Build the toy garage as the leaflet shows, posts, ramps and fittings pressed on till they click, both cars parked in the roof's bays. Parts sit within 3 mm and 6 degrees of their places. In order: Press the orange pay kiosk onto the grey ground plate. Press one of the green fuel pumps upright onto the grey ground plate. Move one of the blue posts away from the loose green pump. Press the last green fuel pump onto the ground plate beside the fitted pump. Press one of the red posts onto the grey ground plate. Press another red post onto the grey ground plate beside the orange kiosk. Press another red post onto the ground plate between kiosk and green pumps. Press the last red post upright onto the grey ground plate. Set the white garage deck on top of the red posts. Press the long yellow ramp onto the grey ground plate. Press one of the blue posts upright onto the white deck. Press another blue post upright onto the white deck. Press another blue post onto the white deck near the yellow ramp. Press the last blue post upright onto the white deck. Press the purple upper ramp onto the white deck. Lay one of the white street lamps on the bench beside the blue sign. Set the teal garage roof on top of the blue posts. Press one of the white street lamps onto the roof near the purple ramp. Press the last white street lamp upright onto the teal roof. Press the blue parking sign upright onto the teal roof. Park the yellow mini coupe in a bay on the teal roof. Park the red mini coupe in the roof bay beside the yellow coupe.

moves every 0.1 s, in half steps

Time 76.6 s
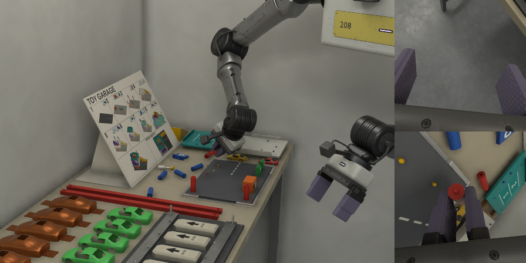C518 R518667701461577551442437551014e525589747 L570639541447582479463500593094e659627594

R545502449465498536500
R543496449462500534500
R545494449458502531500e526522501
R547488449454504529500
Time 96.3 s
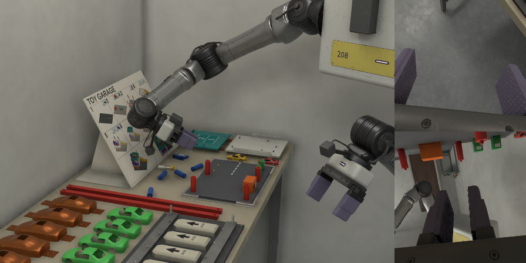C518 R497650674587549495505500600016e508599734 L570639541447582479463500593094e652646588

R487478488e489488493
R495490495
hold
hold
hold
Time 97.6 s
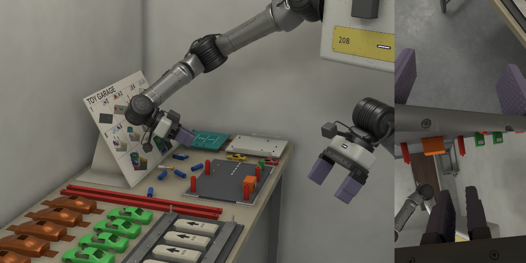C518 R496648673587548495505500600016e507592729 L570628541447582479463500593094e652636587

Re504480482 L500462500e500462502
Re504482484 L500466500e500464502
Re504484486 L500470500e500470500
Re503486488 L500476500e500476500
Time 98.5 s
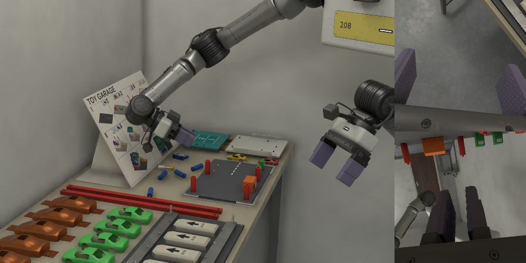C518 R496648673587549495505500600016e508587725 L570619541447582479463500593094e652626588

hold
hold
R507504509499500508500
R518510520500502518500
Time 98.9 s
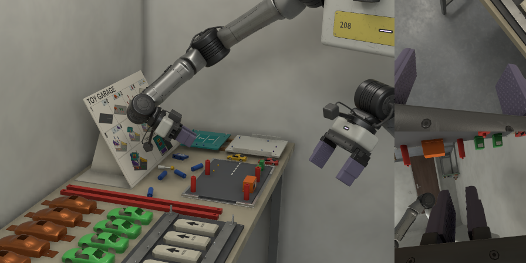C518 R498649674585552495505500600016e509586726 L569619541447582479463500593094e652626588

R533518540502506531500
R549526557505508545500
R561534574505510559500
R567536581506510565500
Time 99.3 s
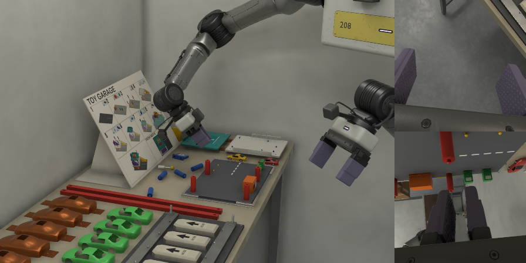C518 R509655688560580493512500599016e514575747 L570619541447582479463500593094e652626588

R563530576507510561500
R555522563504508553500
R539514543502506536500
R523510525501504522500
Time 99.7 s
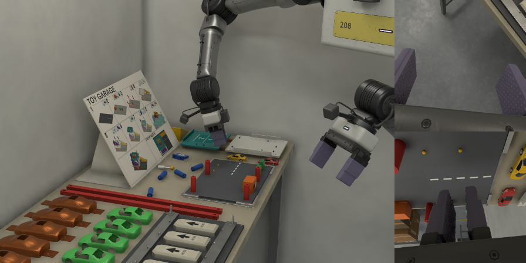C518 R520660700529596494517501599016e517558759 L570619541447582479463500593094e652626588

R509506511
hold
hold
hold
hold
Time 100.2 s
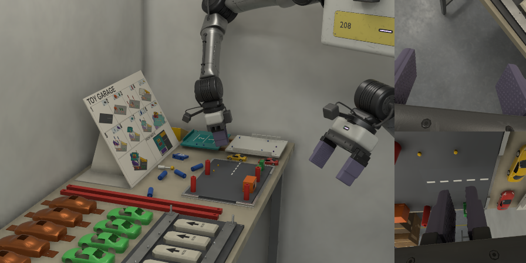C518 R520660701526596494517501599016e517557760 L570619541447582479463500593094e652626588

Re493494495
hold
Re487490490
hold
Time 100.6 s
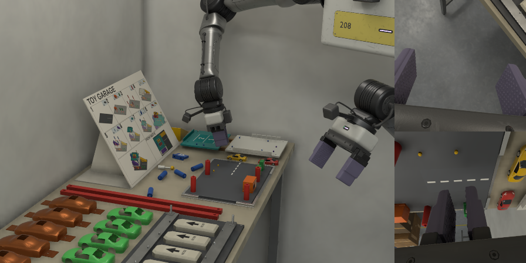C518 R520660701526596494517501599016e515556758 L569619541447582479463500593094e652626588

Re489490493
hold
R500498500e489488493
Re487488490
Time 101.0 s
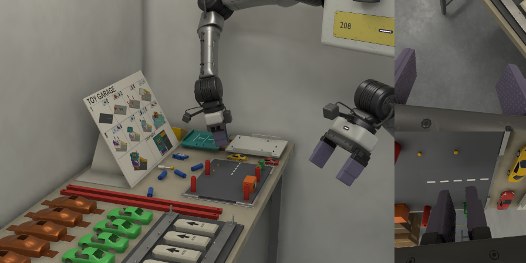C518 R521660701526596494517501599016e513554757 L570619541447582479463500593094e651626588

hold
Re491494491
hold
R498500498500500502500e491494491
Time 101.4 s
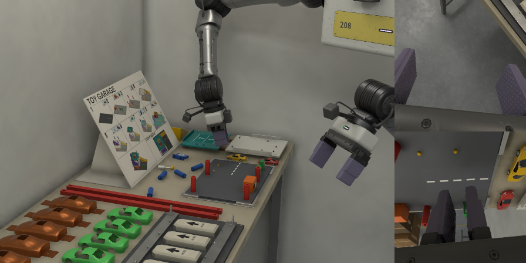C518 R520660701526596494517502599016e511552755 L570619541447582479463500593094e652626588

Re489492491
hold
Re491494491
hold
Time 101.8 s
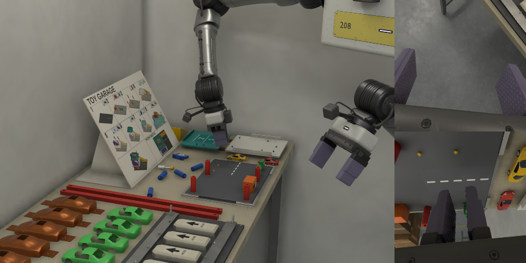C518 R521660701526596494517501599016e509551753 L570619541447582479463500593094e651626588

Re489492489
hold
Re488492486
hold
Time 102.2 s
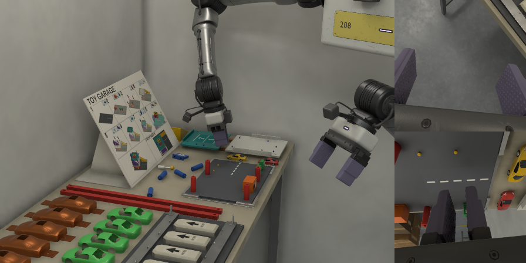C518 R521660701526596494517501599016e507549751 L570619541447582479463500593094e652626588

hold
hold
hold
hold
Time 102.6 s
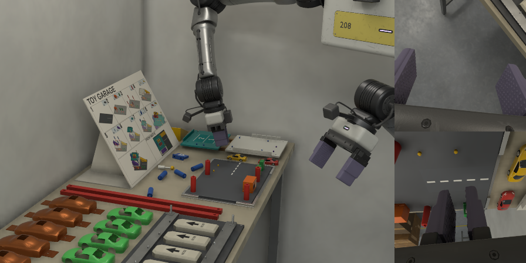C518 R520660701526596494517501599016e507549751 L570619541447582479463500593094e652626588

R507502509502502502500
R520506521501504504500
R537514541503506510500
R553520559504508517500
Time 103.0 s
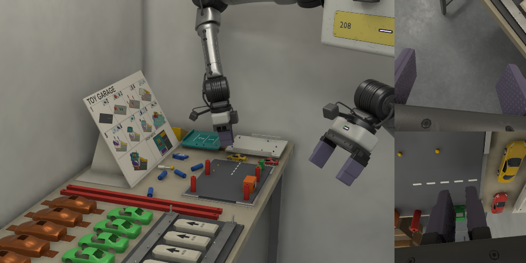C518 R526662707520598495521501598016e508549753 L569619541447582479463500593094e652626588

R564524570504508519500
R569526575506510519500
R568524573506510519500
R561522564506508519500
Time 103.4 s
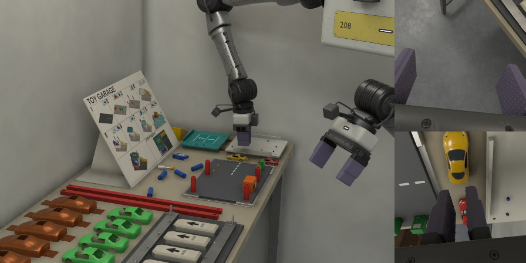C518 R541668723506600499527500596016e513551757 L570619541447582479463500593094e652626588

R544516548504506515500
R527510529501504508500e511514507
R510506513501502504500e509508507
R503502506e504504502
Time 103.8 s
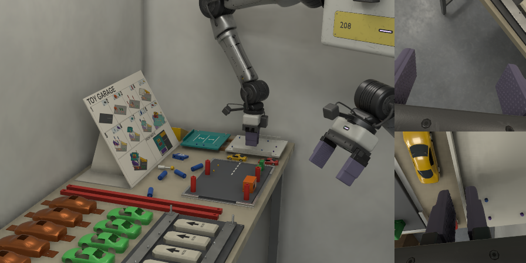C518 R546670729500600500530500595016e515554758 L570619541447582479463500593094e651626588

hold
hold
R500508500500502500500
R500518500
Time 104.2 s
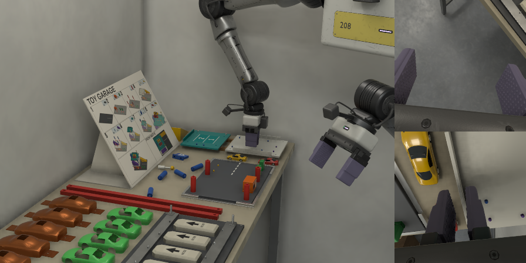C518 R546671729500600500531500595016e515555758 L570619541447582479463500593094e651626587

R500526498
R502530498
R502524502
R502512502
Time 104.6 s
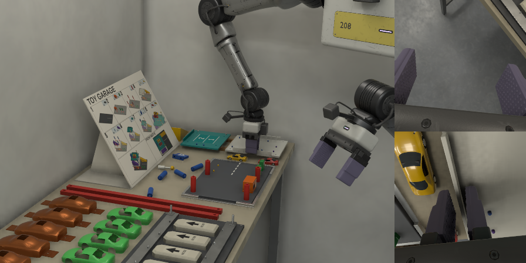C518 R547676729500600500530500595016e514560756 L570619541447582479463500593094e651626587

R500504500
hold
hold
R500500500498502500484
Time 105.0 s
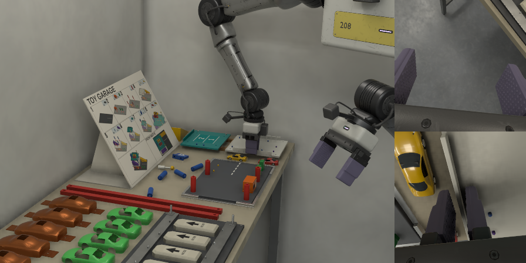C518 R547677729500600500530500595016e514560756 L570619541447582479463500593094e651626587

hold
R500500500500500500500
hold
R500500500
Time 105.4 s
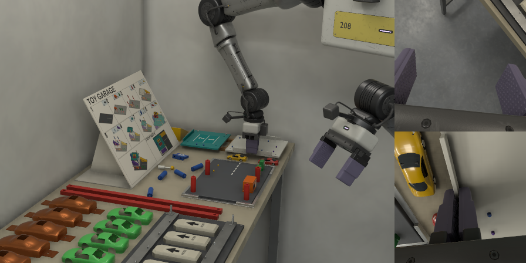C518 R547677729500600500531500595003e514560756 L570619541447582479463500593094e651626588

hold
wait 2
R500490500
R500478500
R498458500
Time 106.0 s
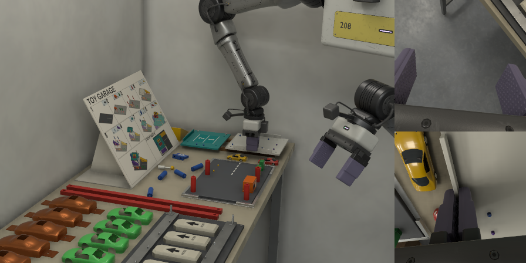C518 R547673729500600500531500595003e515558757 L570619541447582479463500593094e651626587

R497442494
R489438474
R482448451
R473466422
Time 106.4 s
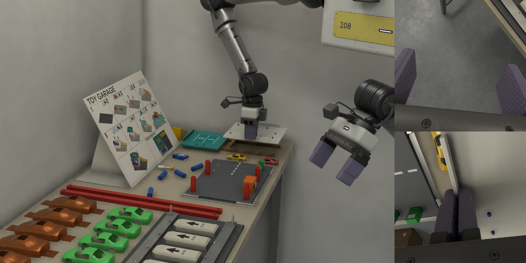C518 R544661721500600500531500595003e515549760 L570619541447582479463500593094e651626588

R466482399
R460492384e468540452
R458496380
R457498378
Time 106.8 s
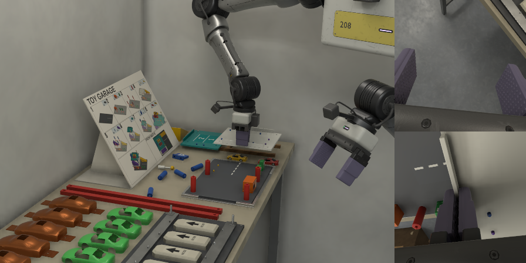C518 R536660699500600500531500595003e509556751 L570619541447582479463500593094e652626588

R458498380
R459496378500498500500
R457496378
R457496378e465532407
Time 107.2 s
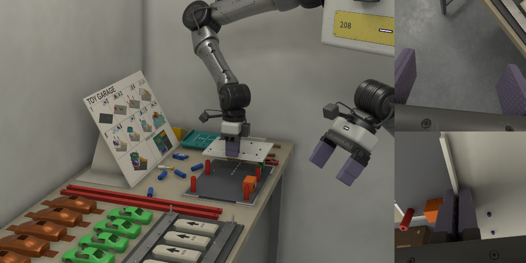C518 R525659669500600500530500595003e502566735 L570619541447582479463500593094e652626588

R458496380e468524403
R460498386
R464504397
R473512422
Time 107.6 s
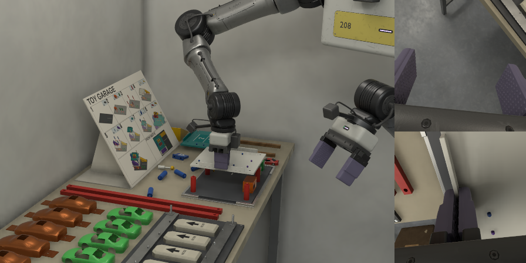C518 R518659647500600500530500595003e496572715 L570619541447582479463500593094e652626588

R482518449
R491518475
R497514492
R500508500
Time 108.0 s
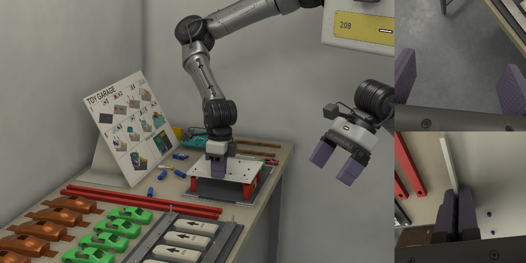C518 R515663640500600500530500595003e496575708 L570619541447582479463500593094e652626588

R500502502502500500500
hold
hold
R502504502502500498500
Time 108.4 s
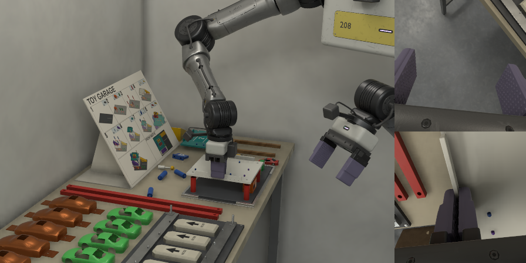C518 R515663640500600500530500595003e496575708 L570619541447582479463500593094e652626588

R504508502
R502508502
R500506500
R500506500502502500500
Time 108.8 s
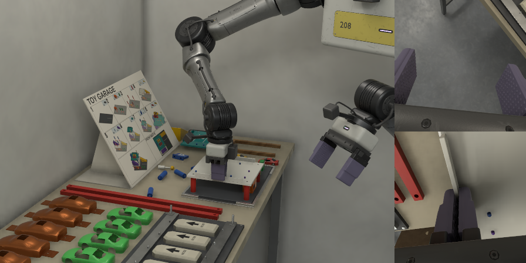C518 R516665641500600501530499595003e497576707 L570619541447582479463500593094e652626588

R500508500
hold
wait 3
R500502500500500500510
hold
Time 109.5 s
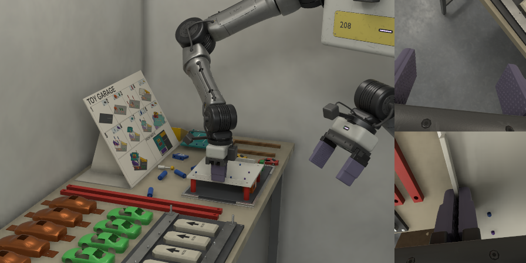C518 R516666640500600501531499595003e497577707 L570619541447582479463500593094e652626588

hold
hold
hold
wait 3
R500490500e494490499
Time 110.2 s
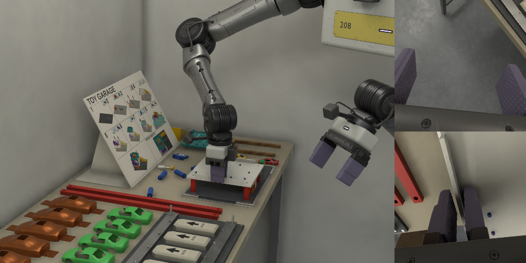C518 R516666640500600502531498595013e497577707 L570619541447582479463500593094e652626588

R500478502500498500500
R496468514502496502500
R494464530503490504500
R487468557505480511500
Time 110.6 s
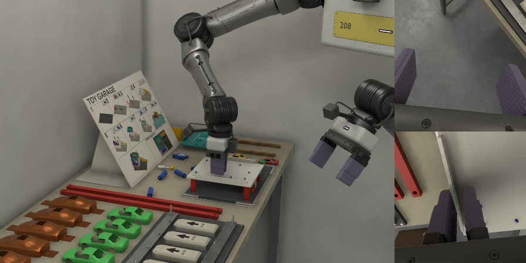C518 R515660644498600503527498596013e495572710 L570619541447582479463500593094e651626587

R480478582506470517537
R475494606507464521500e507464575
R471504617507458525500e514462582
R471506621505456525500e523462592
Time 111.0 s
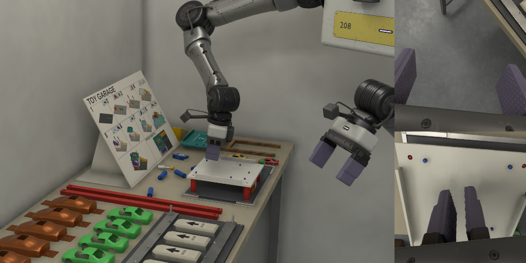C518 R511657662484599505505496600014e497564726 L570619541447582479463500593094e652626588

R473508622503456521500e531460594
R475508622501456512500e537452593
R477508620500456502500
R479508622503456490500
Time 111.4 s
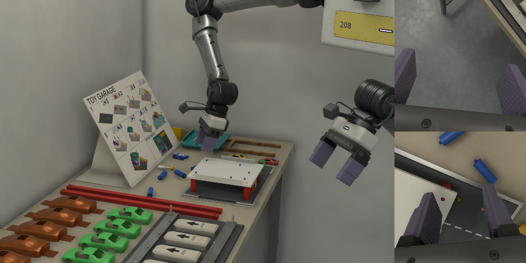C518 R505659689472596498472493596050e505554747 L570619541447582479463500593094e652626588

R479508622508456481500
R479508618509456479500
R482508613511458479500
R484508613513460479500
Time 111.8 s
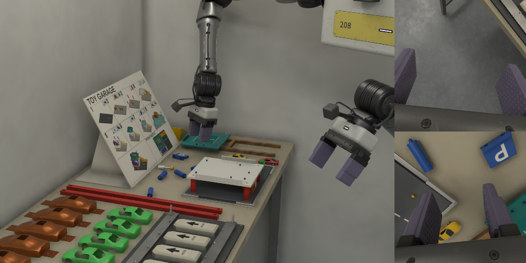C518 R501661715486599496441495581050e513544759 L569619541447582479463500593094e652626588

R482508613514460482500
R480508616516456482500
R481506623518454482500
R479506624520454484500
